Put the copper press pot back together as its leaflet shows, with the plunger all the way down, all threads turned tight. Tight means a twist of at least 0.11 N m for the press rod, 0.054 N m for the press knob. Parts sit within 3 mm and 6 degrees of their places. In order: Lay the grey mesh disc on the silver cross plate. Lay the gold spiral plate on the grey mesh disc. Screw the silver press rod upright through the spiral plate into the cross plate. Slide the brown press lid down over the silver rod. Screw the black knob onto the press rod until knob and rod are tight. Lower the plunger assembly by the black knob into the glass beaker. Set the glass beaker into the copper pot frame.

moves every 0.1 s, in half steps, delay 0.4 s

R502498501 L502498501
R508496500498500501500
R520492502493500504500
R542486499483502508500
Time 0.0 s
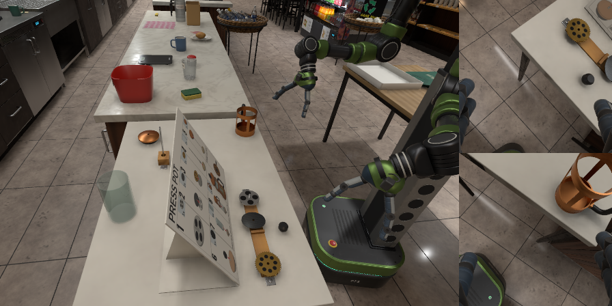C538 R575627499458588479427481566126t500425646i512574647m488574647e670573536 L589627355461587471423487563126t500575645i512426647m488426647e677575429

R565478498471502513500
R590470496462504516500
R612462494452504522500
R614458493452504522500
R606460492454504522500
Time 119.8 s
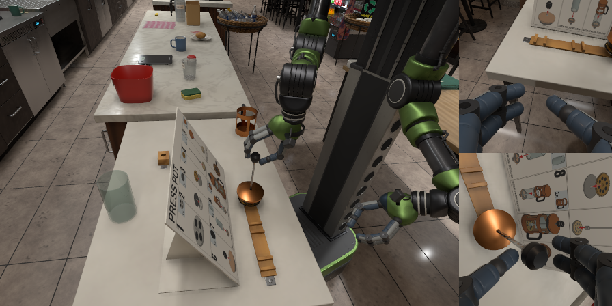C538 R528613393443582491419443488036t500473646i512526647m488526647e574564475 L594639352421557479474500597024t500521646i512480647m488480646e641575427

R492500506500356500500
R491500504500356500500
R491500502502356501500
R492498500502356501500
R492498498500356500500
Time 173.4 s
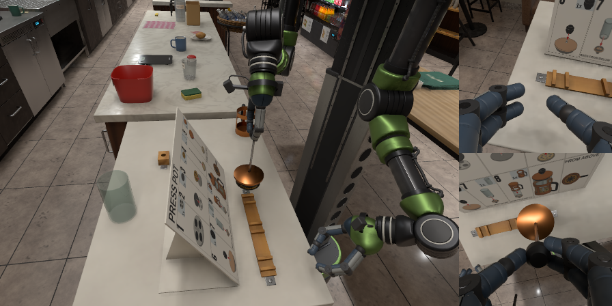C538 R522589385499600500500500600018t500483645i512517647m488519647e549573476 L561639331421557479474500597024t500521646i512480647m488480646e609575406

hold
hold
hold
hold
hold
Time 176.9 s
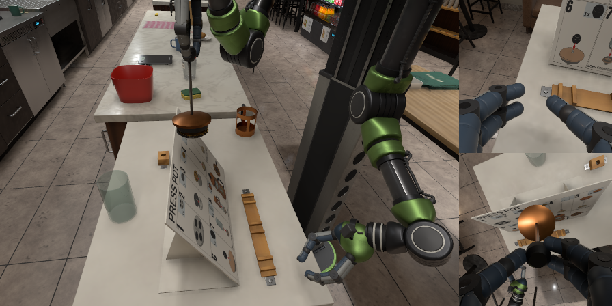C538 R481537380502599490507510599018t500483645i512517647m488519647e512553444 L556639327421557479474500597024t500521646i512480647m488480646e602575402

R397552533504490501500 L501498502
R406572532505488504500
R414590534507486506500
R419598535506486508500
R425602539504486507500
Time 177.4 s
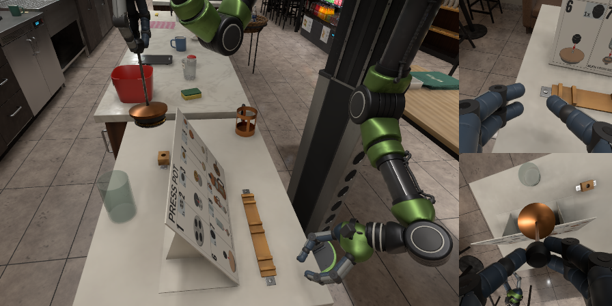C538 R457539386506600493504507600018t500483645i512517646m488519647e500547447 L555639327421557479474500597024t500521646i512480647m488480646e602575402

R430602541504484507500
R441594541503486505500
R452584538503488505500
R467562530501492504500
R479540521501494504500
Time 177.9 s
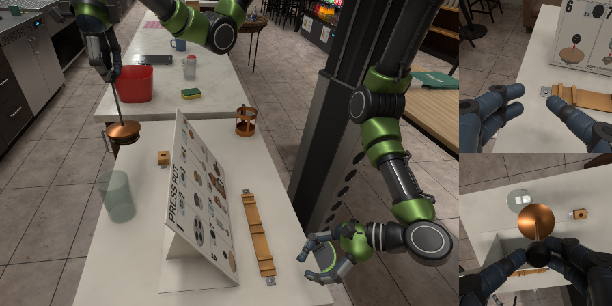C538 R437560393503600498493502600018t500483645i512517647m488519647e496549454 L555639327421557479474500597024t500521646i512480647m488480646e602575402

R490518512
R498506508
hold
hold
hold
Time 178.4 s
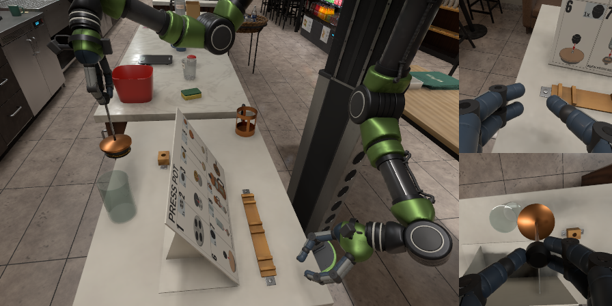C538 R428576400500600500485500599018t500483645i512517647m488519647e495551459 L555639327421557479474500597024t500521646i512480647m488480646e602575402

hold
hold
R502496501
hold
hold
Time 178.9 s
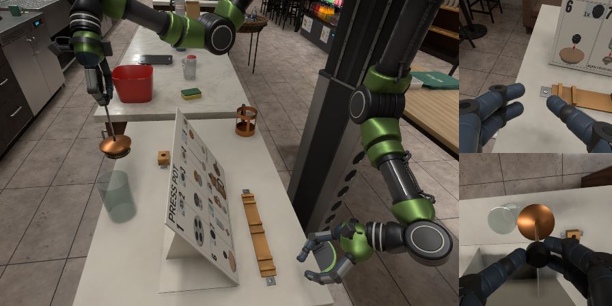C538 R428577400500600500485500599018t500483645i512517647m488519647e495551460 L555639327421557479474500597024t500521646i512480647m488480646e602575402

R504498501
hold
hold
R501496502
R502496501
R503496488
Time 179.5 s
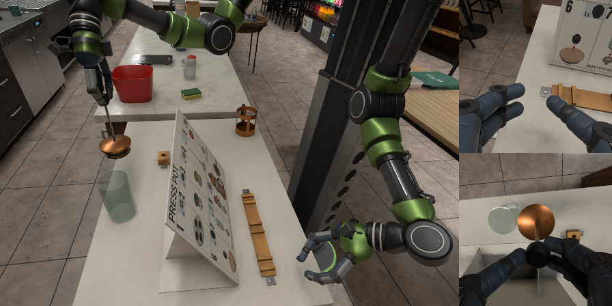C538 R428577400500600500485500599018t500483645i512517647m488519647e495551460 L555639327421557479474500597024t500521646i512480647m488480646e602575402

R506498471t500514495i500487495m500487495
R510500443
R513500418
R516502407
R515504411
R512508435
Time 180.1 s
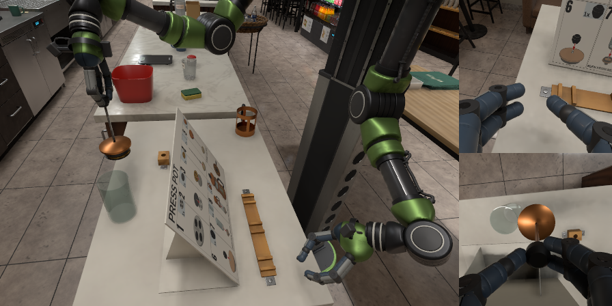C538 R428577397500600500485500599018t500483645i512517647m488519646e495549457 L555639327421557478474500597024t500521646i512480647m488480646e602575402

R508512458
R505516483
R503520497
R501522502
R501524504
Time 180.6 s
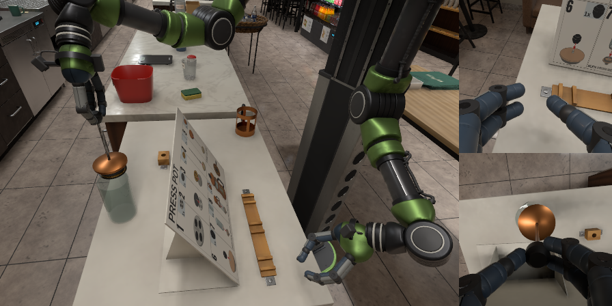C538 R431579378500600500485500599018t500482645i512517646m488518646e494543448 L555639327421557479474500597024t500521646i512480647m488480646e602575402

R501524502
R503528503
R503536503
R501540502m500489496
R501552502
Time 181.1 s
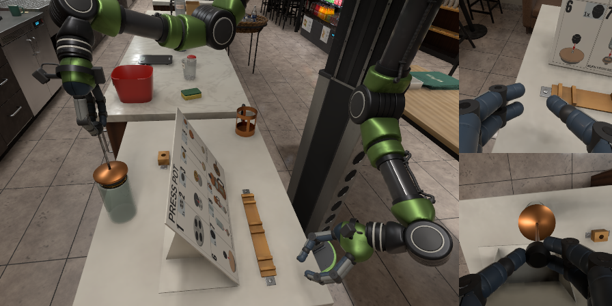C538 R431583377500600500485500599018t500482645i512517646m488518646e495544448 L555639327421557479474500597024t500521646i512480647m488480646e602575402

R503562505
R503570503
R501572502
R501572502
R501568502
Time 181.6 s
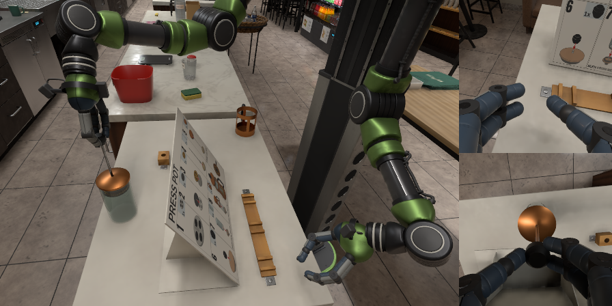C538 R431592377500600500485500599018t500482645i512517646m488518646e496545449 L555639327421557479474500597024t500521646i512480647m488480646e602575402

R501556504
R501542502
R501528502
R501520502
R501512502
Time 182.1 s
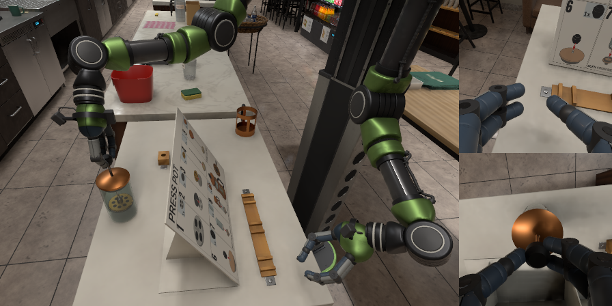C538 R431609377500600500485500599018t500482645i512517646m488518646e496545449 L555639327421557479474500597024t500521646i512480647m488480646e602575402

hold
R503502503
hold
hold
R501502502
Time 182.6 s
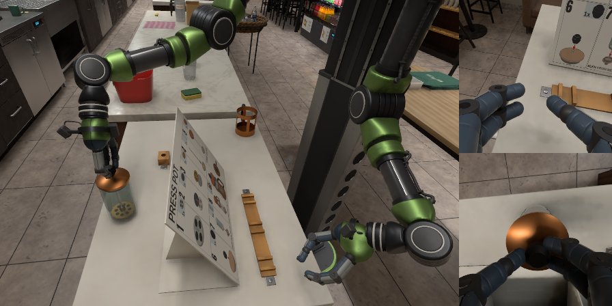C538 R431616377500600500485500599018t500482645i512517646m488518646e495544448 L555639327421557479474500597024t500521646i512480647m488480646e602575402

hold
R501498502
hold
hold
hold
R501498502
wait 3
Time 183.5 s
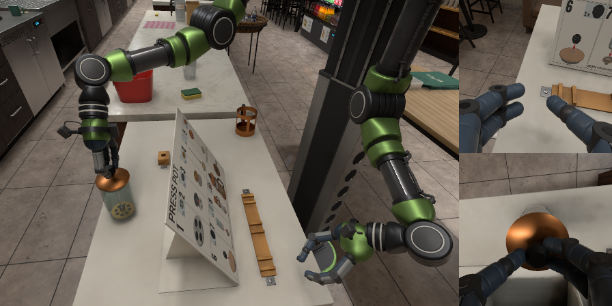C538 R431616377500600500485500599018t500482645i512517646m488518646e495544448 L555639327421557479474500597024t500521646i512480647m488480646e602575402

Ri500488496m500489496
Rt500507498i500494499m500495499
Rt500499500i500501500m500501500
Rt500498500i500501500m500501500
Rt500497500i500503500m500502500
Rt500496500i500503500m500503500
Rt500490500i500509500m500509500
Ri500509500m500511500
Rm500508500
Rm500502500
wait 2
R503494503t500495500i500505500m500504500
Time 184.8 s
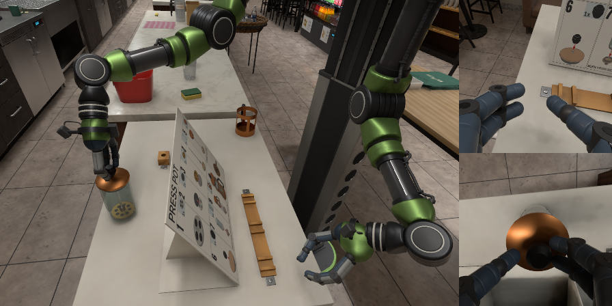C538 R431616377500600500485500599036t500473646i512525647m488527647e495544448 L555639327421557479474500597024t500521646i512480647m488480646e602575402

R503486503t500486500i500513500m500513500
R501472502t500479500i500521500m500521500
R501456504t500477500i500523500m500523500
R503446505498496501500
R506446508494492507500
R508462515487482517500
